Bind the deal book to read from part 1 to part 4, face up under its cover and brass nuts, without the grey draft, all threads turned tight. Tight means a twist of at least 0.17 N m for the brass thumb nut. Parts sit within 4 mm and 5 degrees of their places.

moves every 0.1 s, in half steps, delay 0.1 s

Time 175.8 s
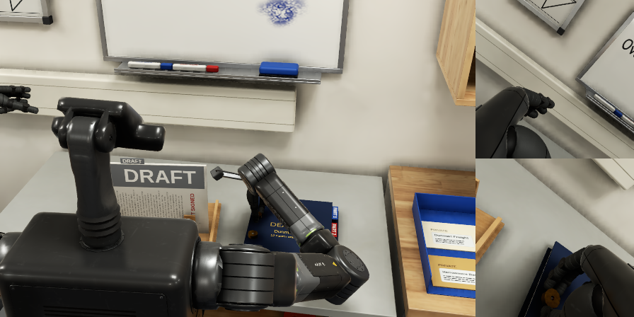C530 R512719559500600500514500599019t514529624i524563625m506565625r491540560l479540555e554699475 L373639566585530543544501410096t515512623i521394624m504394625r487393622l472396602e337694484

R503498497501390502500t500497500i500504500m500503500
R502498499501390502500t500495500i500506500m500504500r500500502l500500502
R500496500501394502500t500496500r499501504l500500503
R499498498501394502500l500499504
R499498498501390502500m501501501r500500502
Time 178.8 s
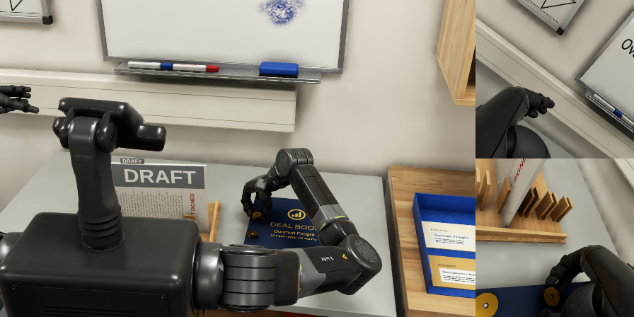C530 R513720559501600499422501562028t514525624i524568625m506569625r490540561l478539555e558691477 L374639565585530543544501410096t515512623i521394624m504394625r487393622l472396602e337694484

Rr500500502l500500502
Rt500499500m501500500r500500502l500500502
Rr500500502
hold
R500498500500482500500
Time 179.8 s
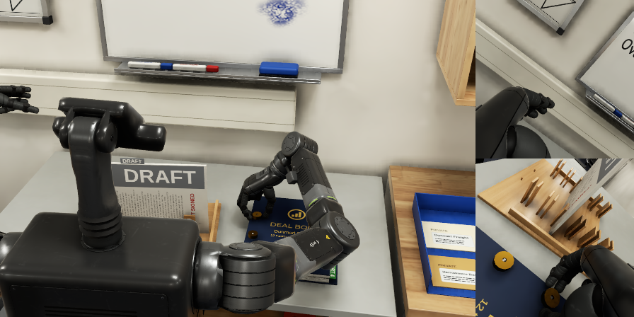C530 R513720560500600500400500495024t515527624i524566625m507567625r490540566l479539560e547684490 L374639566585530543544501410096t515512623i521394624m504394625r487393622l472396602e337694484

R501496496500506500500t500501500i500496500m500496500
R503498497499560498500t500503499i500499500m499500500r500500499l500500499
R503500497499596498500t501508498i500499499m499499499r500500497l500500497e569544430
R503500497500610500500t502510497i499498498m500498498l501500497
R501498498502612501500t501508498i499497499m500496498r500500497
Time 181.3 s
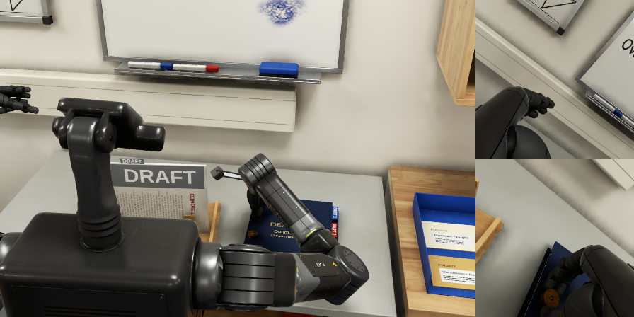C530 R513719559500600500518500598019t514529624i524563625m506564625r491540559l479540554e553699476 L374639566585530543544501410096t515512623i521394624m504394625r487393622l472396602e337694484

R503498497500392500500t500498500i500503500m500503500
R503498497501390502500t500497500i500503500
R502498499501392502500m500503500r500500501l500500501
R500496500501394502500i500502500r500500502l500500502
R499496498501390502500t500499500i500502500m500502500r500501503l500499504
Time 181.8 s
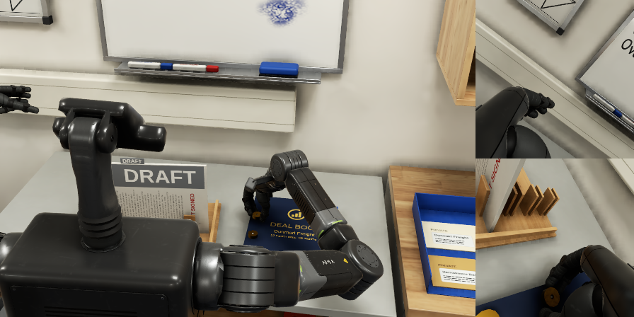C530 R513720559501600499435501576026t515526624i524567625m506568625r491540560l479540554e559693475 L374639565585530543544501410096t515512623i521394624m504394625r487393622l472396602e337694484

R499496498501388502500t500501501i500501501m500499501r499500506l500499505
R499498498501386502500t500504501i500497501m500496501
R499496498501390502500m500495500
R499496498500428500500t500505500i500494500m500494500
R499496498500478500500t500504499i500498499m500498499r500501499l501500499
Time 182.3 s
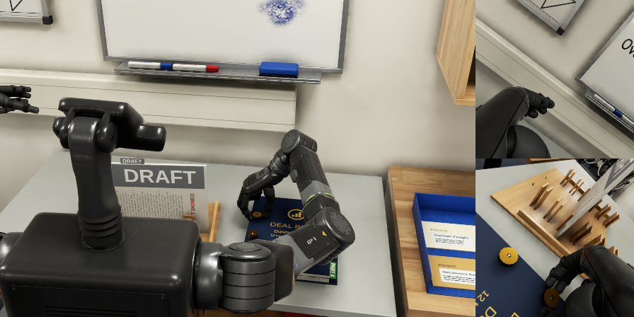C530 R513720559499600500401499485022t515528625i524566626m506565626r490540566l478539560e545683492 L374639566585530543544501410096t515512623i521394624m504394625r487393622l472396602e337694484

R501498498499536498500t501509498i499497499m500498499r500501498l501501498
R503500497499582498500t501513496i499497499m500497498r500500497l501500497e563538440
R503500495502604499500r500500497l501500497
R501498496502610499500t502512497i500495499m500495498r500500497
R499498498500610500500m500494498r500500497l501500498
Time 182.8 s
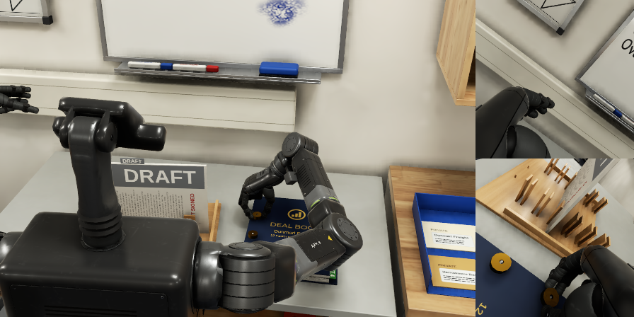C530 R513720560501600500402501521018t514531624i523564625m506563625r490540563l479539557e552687485 L374639565585530542544501410096t515512623i521394624m504394625r487393622l472396602e337694484

R498498499501608502500t503510497r500500497l500500498
R498498499502606501500l500500498e511536462
R499498498502606499500t503511497r500501497l500500498
R499498498500608500500
R498498499502610499500l500500498
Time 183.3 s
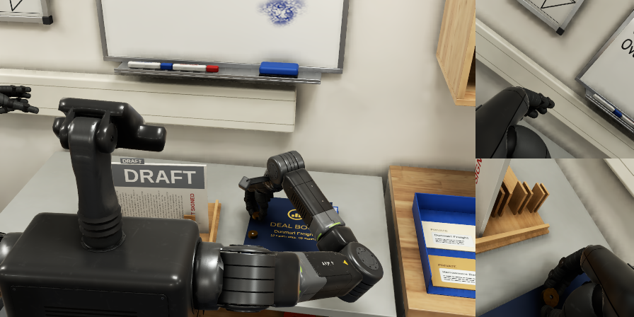C530 R513720559500600499462501592017t514530624i524563625m507563625r490540559l479539554e559695473 L374639565585530543544501410096t515512623i521394624m504394625r487393622l472396602e337694484

R498498499502586499500t501505499i499498499m500498499l500500499
R499496498502548499500t499500500i500501500m500501500r500499501l500500501
R500498500500488500500t500499500m500501500
R499498498499432498500t501499500i500502500m500502500
R503496497502428499500t501498500i500503500m500502500
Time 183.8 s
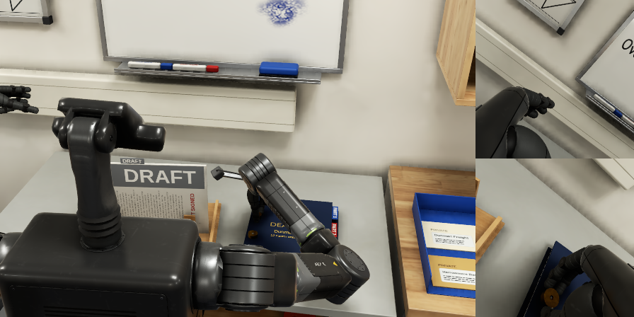C530 R512720559499600500514500599020t513528624i524563625m507564625r490540559l478539553e554698475 L374639566585530543544501410096t515512623i521394624m504394625r487393622l472396602e337694484

R504496499502462501500t500497500i500504500m500503500
Rt500496500i500504500m500504500r500500502l500500502
Rt501497500i500503500
Rr500501504
R501498498500474500500i500501500m500501500r500501504l501500502
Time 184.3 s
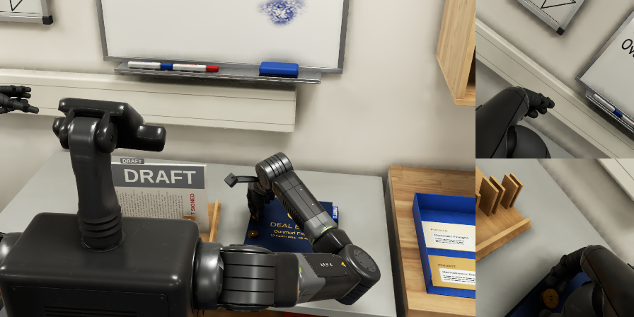C530 R513719560500600500480500598029t514524624i524569625m507569625r490540561l478539555e558696473 L374639565585530543544501410096t515512623i521394624m504394625r487393622l472396602e337694484

R501500498500432500500
R501498498500406500500r500500502l500500502
R501496498501398502500r500500502l500500502
R499496498501394502500
R500498500501390502500l500500502
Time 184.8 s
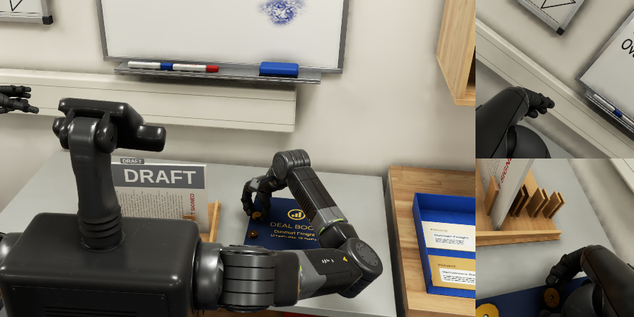C530 R513720559500600499429501571030t515524624i524570625m507569625r490540565l478539558e559692475 L374639565585530543544501410096t515512623i521394624m504394625r487393622l472396602e337694484

R500498500500388500500t500504500i500497500m500497500
R499496498502386499500t500505500i500496500m500496500
R499496496502400501500t500505500i500496500m500496500
R499496496500444500500t500505500i500496500m500496500
R501498498499500498500t500500499i500498500m500499500
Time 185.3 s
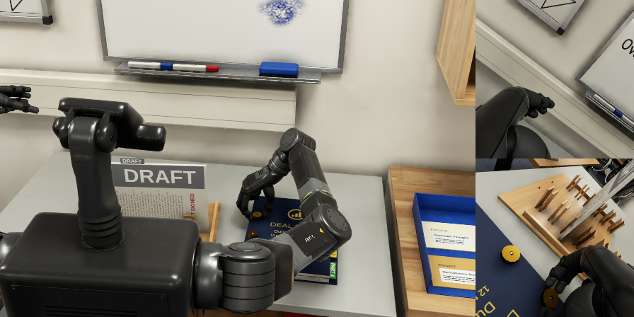C530 R513720560499600500402499480023t515528624i524566625m507566625r490541566l478539560e544682493 L374639566585530543544501410096t515512623i521394624m504394625r487393622l472396602e337694484

R503498497499556498500t500504499r500500499l501500499
R503500497500594500500t501509497i499498499m500498499r500500497l501500497e569542432
R503498497500608500500t501512497i499497499m499496498
R501498496500610500500r500500497l501500497
R499498498502610499500i499496499r500500497l501500497
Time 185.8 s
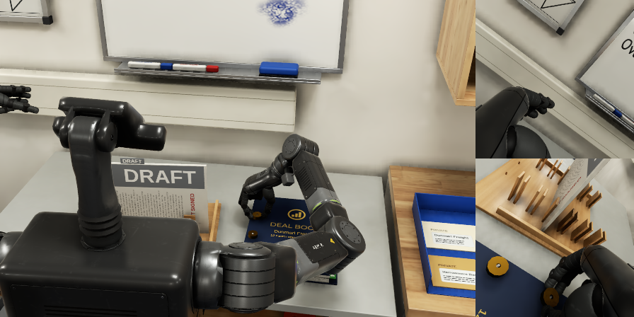C530 R513720560501600499404501528018t514531623i524564625m506564624r490541564l479539557e553688483 L374639565585530542544501410096t515512623i521394624m504394625r487393622l472396602e337694484

R498498499502606499500i499495499e525532452
R498498499502606501500r500500497l500500498e502538468
R498498499502606501500m500497499l500500498
R498498501502608499500t503509498r499500497l500500498
R498496501501604498500t502507499i500497499m500498500r500500498
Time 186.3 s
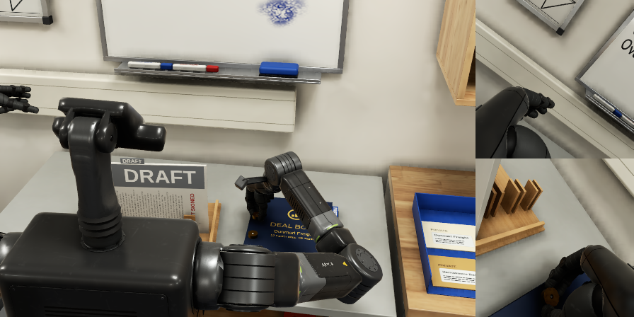C530 R513720559500600499469501595017t513531624i523563625m506563624r491540560l479539554e558696473 L374639565585530543544501410096t515512623i521394624m504394625r487393622l472396602e337694484

R500496500502570499500t501502500i500499500m500499500r500500501l500500501
R500496500502524499500t500500499i500501500m500501500
R500498500499464498500t501500499i500502500m500502499
R500498500499414498500t501499500i500503500m500503500
R504498499500394500500t501498500i500503500m500503500
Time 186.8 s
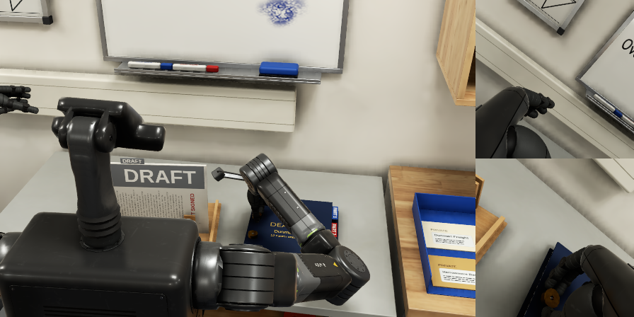C530 R512720559500600500508500600020t512529624i523564625m506564624r491540560l479539554e554698475 L374639565585530542544501410096t515512623i521394624m504394625r487393622l472396602e337694484

R503496497501396502500t500498500i500503500
R503496497501396502500
R502496499501396502500t500498500i500502500m500501500r500500502l500500502
R500498500501394502500t501498501m500502501l500500503
R499498498501390502500t502499501m501502501r500500506l500500504
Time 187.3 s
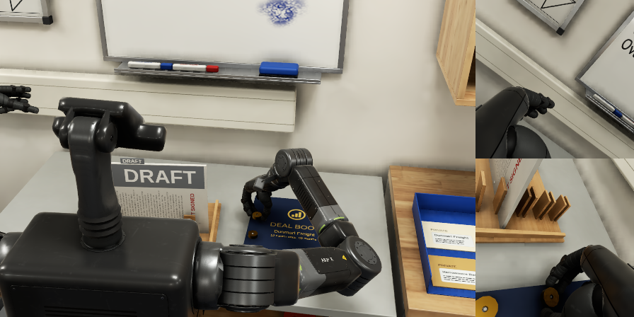C530 R513720559501600499423501564026t513526624i523568625m506567624r491540560l479539555e558692477 L374639565585530543544501410096t515512623i521394624m504394625r487393622l472396602e337694484

R499498498502386501500t502504500i500496500m501497501l500500504
R499498498502386499500t501505500
R499496498500418500500t500505500m500495500
R499494498500466500500t500504500i500496500m500496500
R503498497499524498500t500503499i501500500m500499499
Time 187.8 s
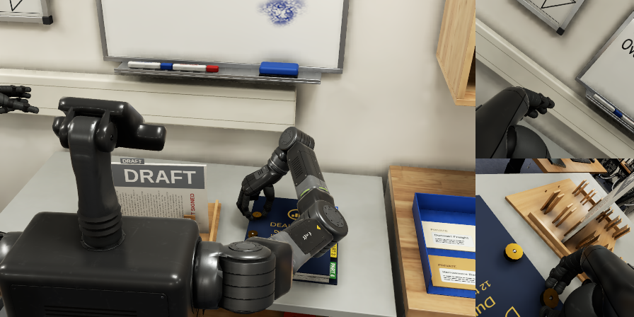C530 R512720560499600500403499476021t515528625i523565625m507565625r491540566l478539560e542681494 L374639566585530543544501410096t515512623i521394624m504394625r487393622l472396602e337694484

R503500497499574498500t500507498i500499500m500498499r500500498l501500498e560536445
R503500495500602500500t501511497i499497499m499497498r500500497
R501498496500610500500l501500497
R499496496500610500500t503510498i499495499m500495499r500500497
R499498498502608499500m500495499r500500497l500500498
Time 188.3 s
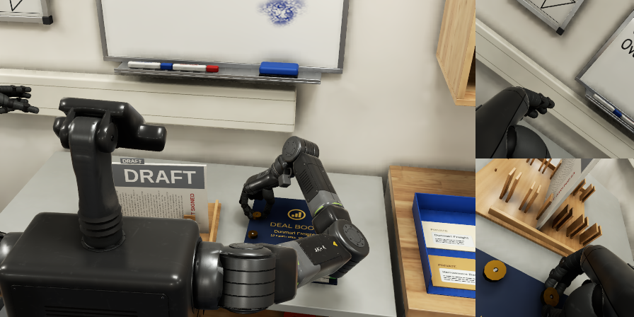C530 R513720560501600499407501536017t513531624i523564625m506563624r491540564l479539557e555689482 L374639565585530542544501410096t515512623i521394624m504394625r487393622l472396602e337694484

R498498499502606501500l500500498e514534457
R498498499502606501500t503510497r499500497l500500498
R499498498502606499500e481532497
R498498499501608498500r500501497l500501498
R498496501502594499500t502506499i500497499m500498499r500500499l500500499
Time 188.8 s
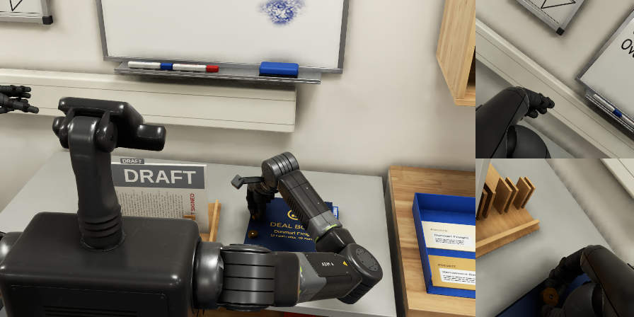C530 R513720559500600499477501597016t514531624i523564625m506562625r490540560l479539554e558696473 L374639565585530543544501410096t515512623i521394624m504394625r487393622l472396602e337694484

R498496501502554499500t500501500i500499500m500499500r500500501l500500501
R500498500500500500500t500499500i500501500m500501500
R500498500499442498500t501499500i500502500m500502500
R501498498500404500500t501499500i500503500m500503500
R501496498500394500500t501498500i500504500m500503500
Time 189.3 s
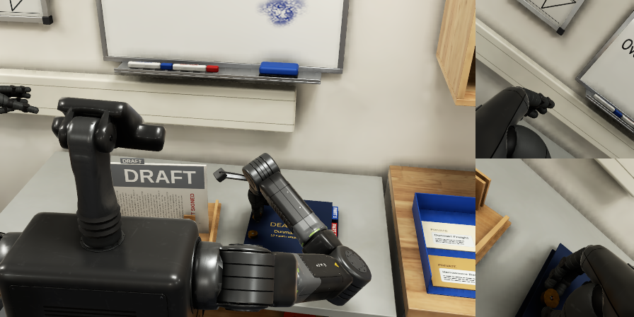C530 R513720559500600499501501600020t513529624i523564625m506563625r490540560l478540555e555698474 L374639565585530542544501410096t515512623i521394624m504394625r487393622l472396602e337694484

R501496498501394502500t501495500i500504500m500506500r500500502l500500501e520466505
R502498499501396502500m500505500l500500502
R502498499501394502500m500503500r500500502
R499498498501390502500r500500502l500500502
R499496498502396501500r500500502
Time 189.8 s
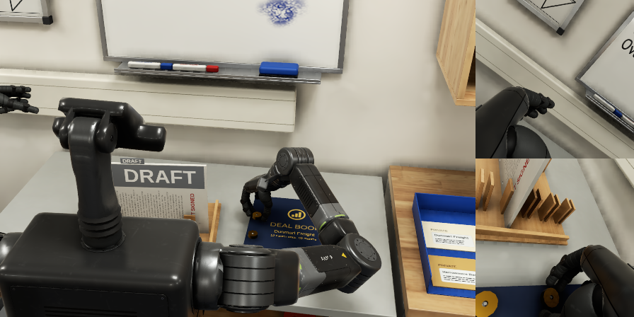C530 R513720559501600499419501559030t514524624i524569625m506570625r490540562l478540556e558691478 L374639565585530543544501410096t515512623i521394624m504394625r487393622l472396602e337694484

R499496498502432501500r500500502l501500502
R501496498500474500500r500500502
Rr500500502
R501498498500500500500l500499501
hold
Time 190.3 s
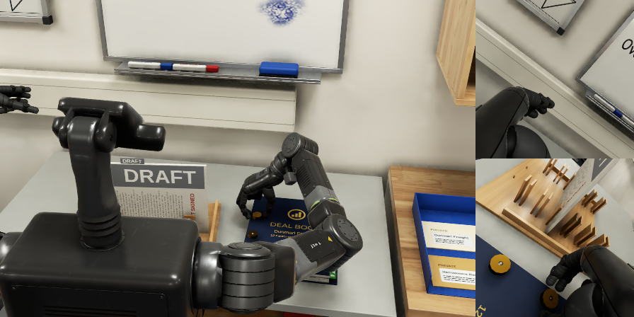C530 R513719560500600500401500512031t514524624i524569625m506570625r490540565l479540559e551686486 L374639565585530543544501410096t515512623i521394624m504394625r487393622l472396602e337694484

R501498498500492500500t501503500i500498500m500498500
R501500498500454500500t501505500i500496500m500496500
R499500498500422500500t500505500i500496500m500496500
R498498499500440500500t500505500i500495500m500496500
R499496498500488500500t500504500i500496500m500496500
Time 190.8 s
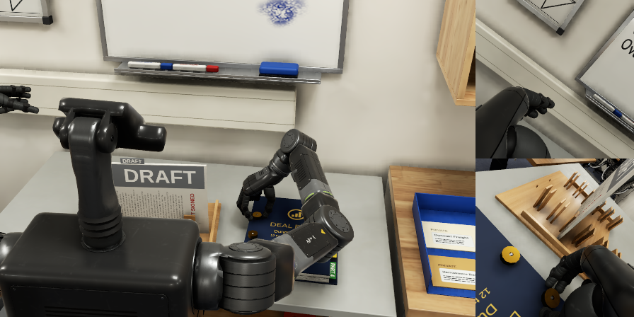C530 R513720559500600500402500483023t515528624i524566625m506566625r490540566l478539559e544682493 L374639565585530543544501410096t515512623i521394624m504394625r487393622l472396602e337694484

R501498498502546499500t500503499i500499500m500499500
R503498497502588499500t500507498i500499499m500499499r500501498l501501498
R503498497500606500500t501511496i499497498m500498498r500500497e571542423
R501498498500610500500r500500497l501500497
R499496498501610502500t503509498i499494499m500496499r500500497l500500498
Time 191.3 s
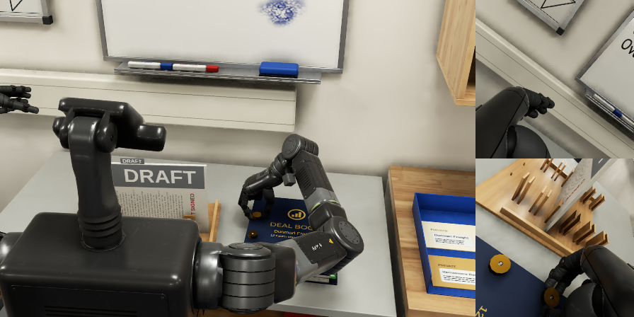C530 R513720559501600500403501525018t514531624i524564625m506564624r490540564l479540558e553688484 L374639565585530542544501410096t515512623i521394624m504394625r487393622l472396602e337694484

R498496499501606502500r500500497l500500498e528528449
R498496499501604502500r500500497l500500498e504534468
R499498498500606500500i499494498m500496499r500500497l501501498
R499498498500608500500
R500498500500606500500t503508498m500497499r500500498l500500498
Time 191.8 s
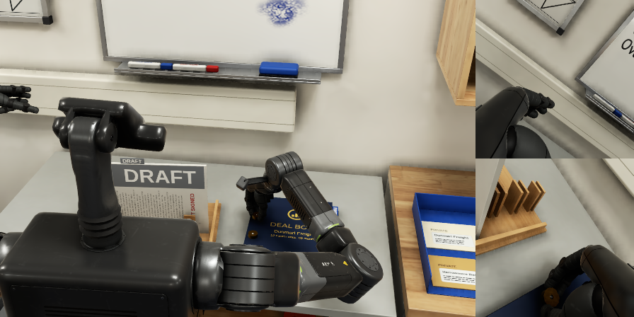C530 R513720559500600499466500594017t514531624i524563625m506563624r490540560l479540554e559695473 L374639565585530543544501410096t515512623i521394624m504394625r487393622l472396602e337694484

R500496500502578499500t501504499i500498499m500499499r500500499l500499500
R500496500501536498500t499500500i500501500m500501500r500500501l500499501
R499498498499476498500t500499500i500502501m500502500
R499498498498422499500t501499500i500503501m500503501l500500501
R503498497498396499500t501499500i500503500m500503500
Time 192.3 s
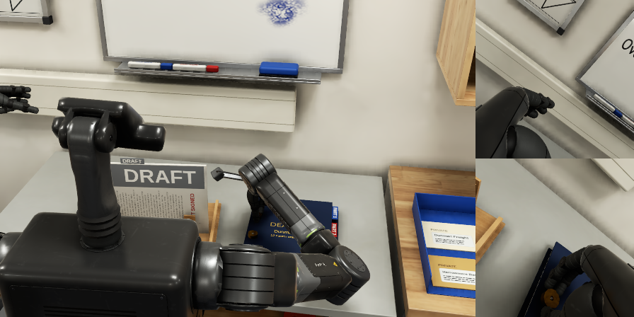C530 R512720559500600501511499599020t513529624i524564625m506564624r491540559l479539554e554698475 L374639566585530542544501410096t515512623i521394624m504394625r487393622l472396602e337694484

R503498497500394500500t500497500i500504500m500504500
R502498499501394502500
R500498500501396502500t500497500r500500501l500500501
R499498498499394502500t501498500i500501500m500501500r500500503l500500502
R501498498499390502500i500501500r499501503l500500503
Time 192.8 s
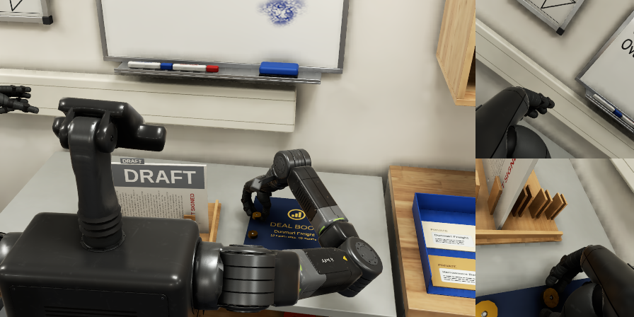C530 R513720560501600500427501568028t514525624i524569626m506568625r491540560l478539555e558692476 L374639565585530543544501410096t515512623i521394624m504394625r487393622l472396602e337694484

R499496498501386502500t501505500i500494500m500496501r499500505l501500504
R499496498502386501500i500495500
R499496498500406500500i500494500m500496500
Rt499500500i500499500m500499500
R501498496499512498500t500504499i500497499m500498499
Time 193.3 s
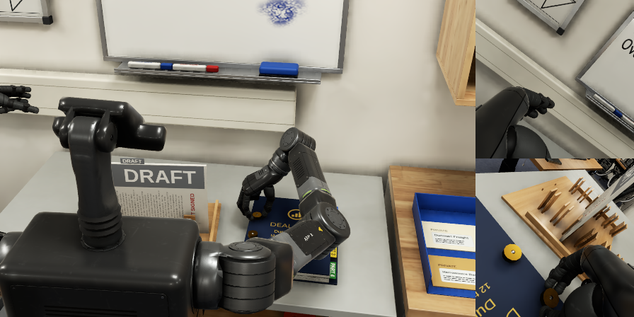C530 R513720560499600500403499478021t515528624i524564626m506565626r490540566l479539559e543682494 L374639566585530543544501410096t515512623i521394624m504394625r487393622l472396602e337694484

R503498497501566498500t500509497i499496498m500496498r500500497l500500497
R503498497500598500500t500506498i500498499m500498499e572544429
R503498497500610500500t501505499i499498500m500499500r500500497
R501498498500610500500t502505499i499496499m500498499r500500497l501501498
R499498498502608499500t502506499i499495499m500496499l501501498
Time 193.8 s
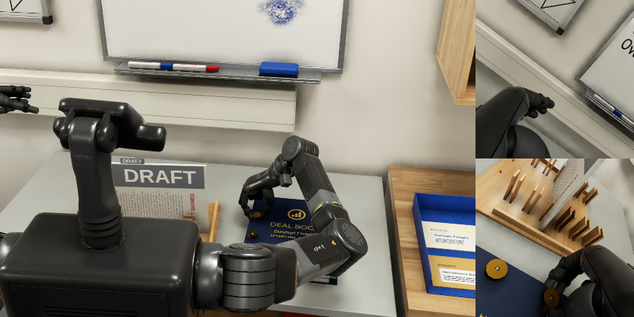C530 R513720559501600499406501533018t514530624i524563625m506564625r490540563l479539557e554688482 L374639565585530542544501410096t515512623i521394624m504394625r487393622l472396602e337694484

R499498498502606501500t502507498i499494498r500500497l501501498e517532456
R499498498502604501500t502509498m500495498r500501497l500500498
R501498498500606500500l500500498e483532492
R501498498500608500500r500501498l500500498
R500498500500598500500t501506499i499496499m500497499
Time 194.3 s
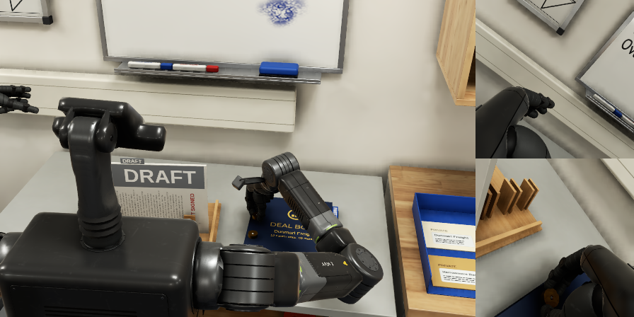C530 R513720559500600500474500596017t515531624i524563625m506563625r490540559l479540553e558696473 L374639565585530543544501410096t515512623i521394624m504394625r487393622l472396602e337694484

R500498500499562498500t500501500i500499500m500499500r500500501l500500501
R499498498499514498500t500499500i500501500m500501500
R501498498499452498500t501499500i500502500m500502500
R501498498500408500500t501498500i500502500m500502500
R503498497500394500500t500498500i500503500m500502500
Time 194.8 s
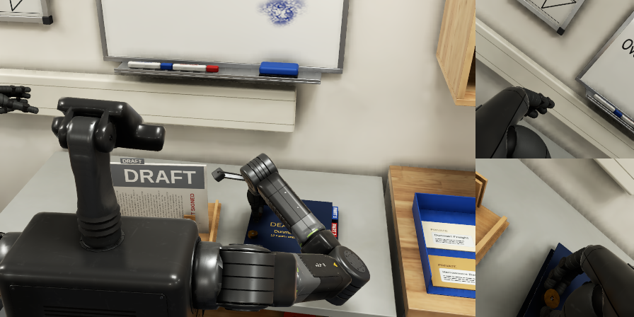C530 R512720559500600500505500600020t514528624i524563625m506564625r490541559l478540554e555698475 L374639566585530542544501410096t515512623i521394624m504394625r487393622l472396602e337694484

R504498499501402502500t500497500i500504500m500503500e525466500
R502496499501438502500i500504500m500503500r500499502l500500501
R502496499501474502500t500498500m500503500r500499503l501499503
Ri500502500r500499503
Rt500499500l501499503
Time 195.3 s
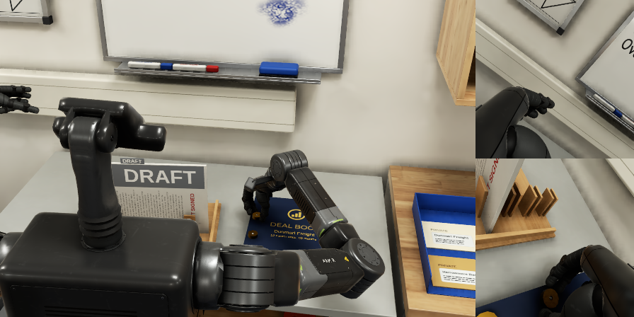C530 R513720560500600500442500582028t515525624i524569625m506568625r490540561l478540555e560693474 L374639566585530543544501410096t515512623i521394624m504394625r487393622l472396602e337694484

Rr500500502l500499502
Rr500500502l500500502
R499500498500478500500r500500502l500500502e502488506
R499500498500438500500
R501498498500408500500r500501501
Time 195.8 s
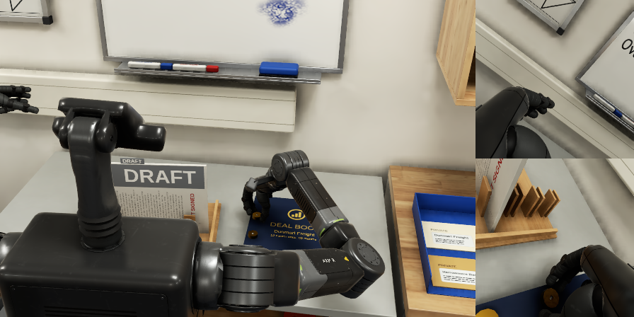C530 R513720559500600500437500578030t515524624i524570625m506569625r490539564l479539559e560692474 L374639565585530543544501410096t515512623i521394624m504394625r487393622l472396602e337694484

R499498498500392500500r500501501
R499498498500388500500t500504500i500496500m500496500
R499496498501386502500
R499494498501404502500t500504500i500496500m500496500
R499496498500450500500t500504500i500496500m500496500
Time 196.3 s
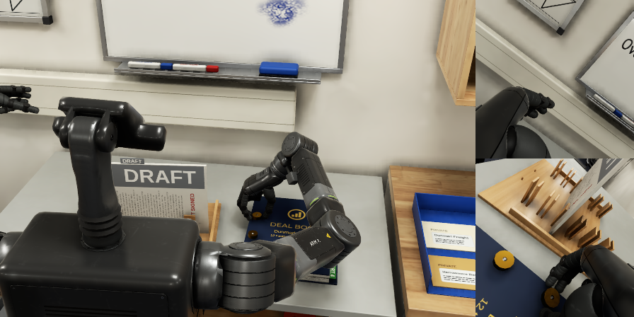C530 R513720560500600500400500495024t515527624i524567625m506566625r490540566l479539560e547684490 L374639566585530543544501410096t515512623i521394624m504394625r487393622l472396602e337694484

R501498498501506498500t500501500i500501500m500501500
R503500497501560498500t501505499i500499500m500499500r500500499l500500499
R503500495500594500500t501509497i499498499m500498499r500500497l500500497
R503498495500610500500t501511497i499496499m500496499l501500497e573538423
R501498498500610500500t501510498i499495499m500495499r500500497
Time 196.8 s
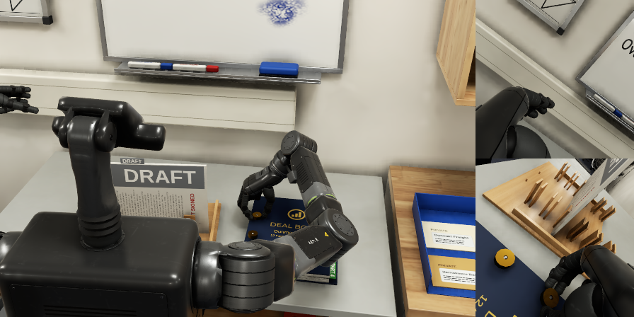C530 R513720560500600500401500511019t515530624i524564625m506564625r490540565l479539558e550686487 L374639565585530542544501410096t515512623i521394624m504394625r487393622l472396602e337694484

R499498498501608502500m500495498r500500497l501501497
R499498498502608501500m500494498e521532453
R499498498502606499500r500500497l500500498
R500498500500606500500r500500497l500500498
R500498500500608500500
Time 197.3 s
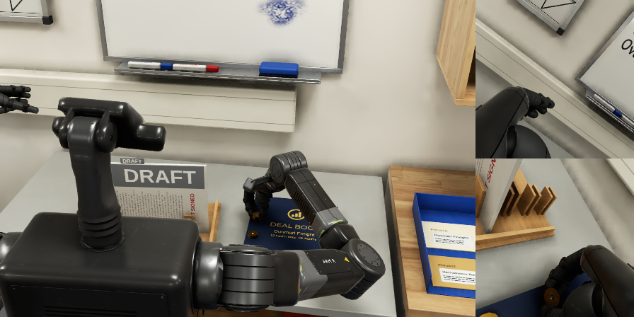C530 R513720559500600499453500588017t514531624i523564625m507563625r490540560l479540554e560693473 L374639565585530543544501410096t515512623i521394624m504394625r487393622l472396602e337694484

R500498500502602499500t502507498i500497499m499497499
R500496500502568499500t500502500i500499500m500499500r500500501l500500501
R500496500499520498500t500499500i500501500m500501500
R502498499499458498500i500502500m501502500
R501500498500410500500t501499500i500503500m500503500
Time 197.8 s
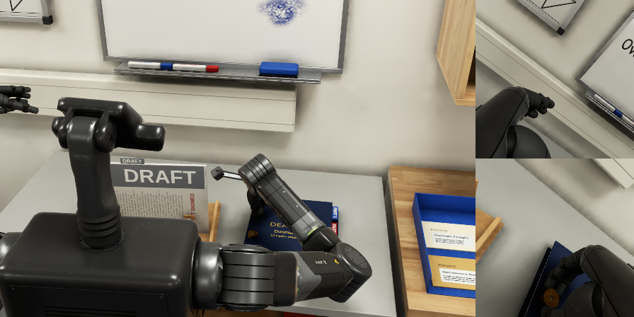C530 R513720559500600500519500598019t513529624i524564625m506563625r491540559l479540554e555697476 L374639565585530543544501410096t515512623i521394624m504394625r487393622l472396602e337694484

R503498495500394500500t500499500i500503500m500503500
R503496497500394500500t500496500i500504500m500504500
R502496499501396502500r500500501
R502498499501394502500m500502500r500500503l500500502
R500496500501392502500t501499500r500501503
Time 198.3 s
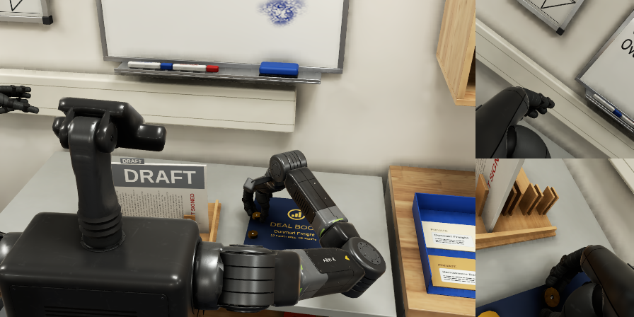C530 R513720559501600499436501577028t514525624i524569625m507568625r491540560l479540554e560691474 L374639565585530543544501410096t515512623i521394624m504394625r487393622l472396602e337694484

R499496498501390502500t501502500m500499500r499500506l500499505
R499498498501386502500t501506500i500496500m500495500
R499498498500388500500
R499496498500422500500t500505500i500496500m500495500
R499494496500470500500t500499500i500496500m500497500
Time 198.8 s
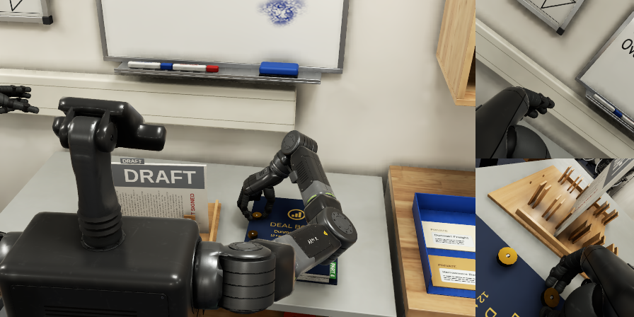C530 R513720560500600500401500487022t515529625i524566625m507565625r490540566l478539559e546683492 L374639565585530543544501410096t515512623i521394624m504394625r487393622l472396602e337694484

R501498496499530498500t500504499i500499500m499499500r500500499
R503500497499578498500t500509498i499499500m499498499r500500497l501501498
R503500497500604500500t501513496i499498499m500497498e573542425
R501498498502610499500t501511497m500496498r500500497l501501497
R499498498502608499500t502511497i500495498m500494498r500500497
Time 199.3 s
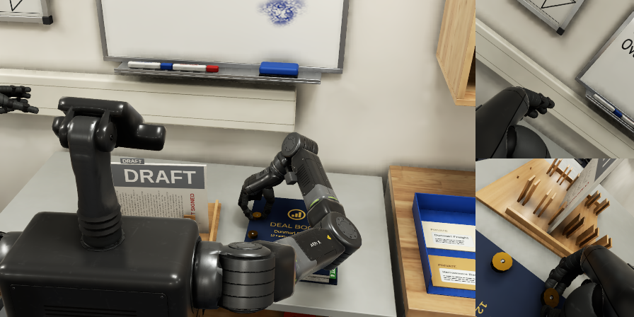C530 R513720560501600499402501519018t514531624i523564625m506563625r490540564l479540558e552686485 L374639565585530542544501410096t515512623i521394624m504394625r487393622l472396602e337694484

R499498498502608501500t502510498r500500497l500500498e535528445
R499498498502606501500r500500497l500500498e515534461
R499496498500606500500r500501497l500500498
R500498500500608500500
R500498500502608499500t503510497r500501497l500501498
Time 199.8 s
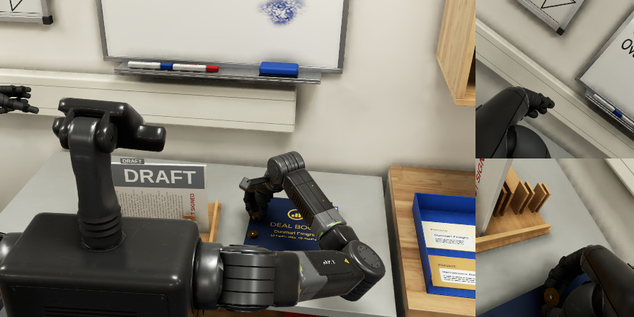C530 R513720559500600499461501592017t514531624i524563624m506563625r490540560l479540554e560694473 L374639565585530543544501410096t515512623i521394624m504394625r487393622l472396602e337694484

R500496500502588499500t501505499i499498500m500497499r500500499l500500499
R500496500501550498500t499500500i500501500m500501500r500499501l500500501
R500496500499494498500t500499500
R501498498499436498500t501499500i500502500m500502500
R501498498500402500500t501499500i500503500m500502500
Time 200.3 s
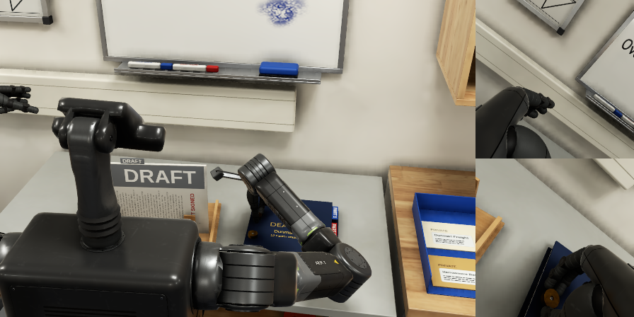C530 R512720559500600500515500599020t513529625i524564625m506564625r490540559l478540554e555697476 L374639566585530543544501410096t515512623i521394624m504394625r487393622l472396602e337694484

R503498497500392500500t500498500i500503500m500503500
R504496499501394502500t500495499i500504500m500504500r500500502l500500502
R502498499501396502500m500504500
R500498500501396502500t501497500i500502501r500500502
R499498498501390502500r500500502l501500502
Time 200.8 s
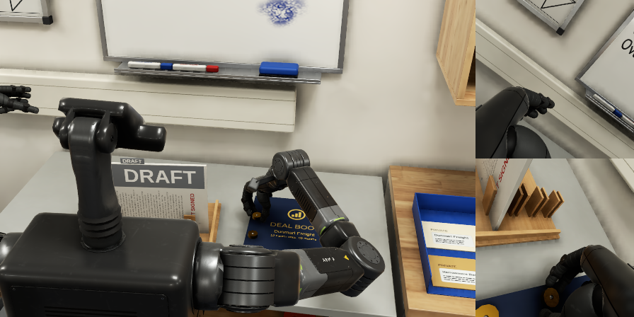C530 R513720559501600499430501572029t514524624i524569625m506569625r490540561l478540556e559691475 L374639565585530543544501410096t515512623i521394624m504394625r487393622l472396602e337694484

R499496498501386502500t500502500i500499500m500498500r500500505l501499504
R499496498501386502500t500505500r500501503l501499503
R499496498500398500500t501509498i499497499m500496499r500501500l501500500
R501496498500438500500t500502500i500499500m500499500r500500501l501500500
R501496496502476499500t500498500m500501500l500500501
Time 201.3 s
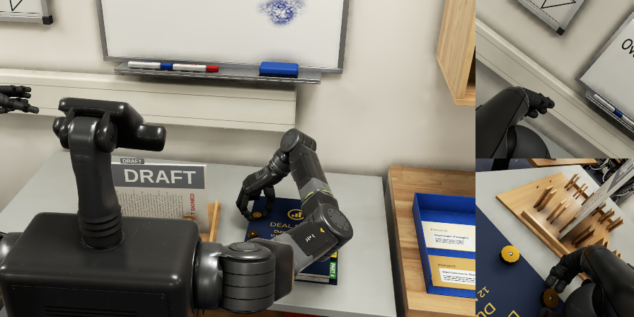C530 R513720560499600500402499481025t515528624i524568625m506567625r490540565l479539559e544682493 L374639566585530543544501410096t515512623i521394624m504394625r487393622l472396602e337694484

hold
R503498497499500498500t499498500
hold
Rt500500501
R501500498500502500500t500503500i500498500m500497500
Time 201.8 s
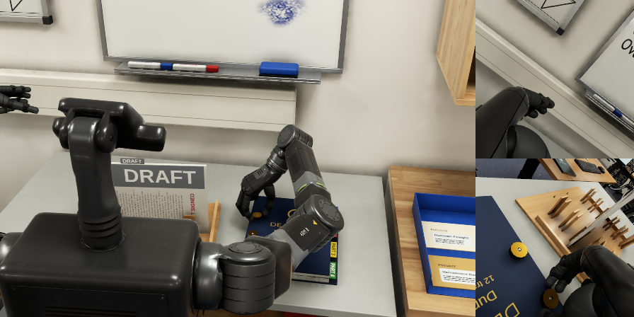C530 R513720559500600500404500471027t515525624i524568625m506568625r490540566l479539560e541680495 L374639565585530543544501410096t515512623i521394624m504394625r487393622l472396602e337694484

R501500498500504500500t500505500i500496500m500496500
R501500498500518500500t500506500
R501500498502554499500t501500500i500496500m500496500e547526459
R501500498502590499500t501504499i499500500m500499500r500500499l500500499
R503498495500606500500t501508497i499499499m500499499r500500497l500500497
